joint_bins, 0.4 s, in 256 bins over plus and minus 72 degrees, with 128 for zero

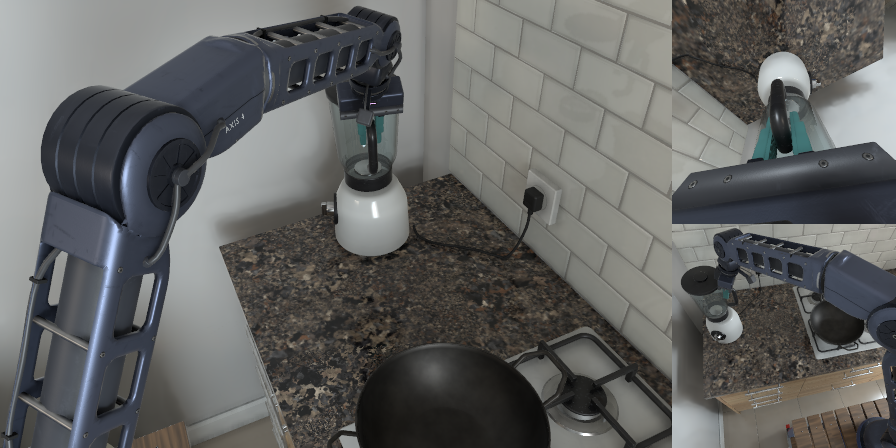R joints -32 29 7 75 6 63 -37, 792 457 1212, 8 27 -96, -95 30 0, 18. Camera 419 -408 1773, 24 74 -63, 92 -38 -8

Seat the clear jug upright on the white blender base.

128 128 128 128 128 128 128 0
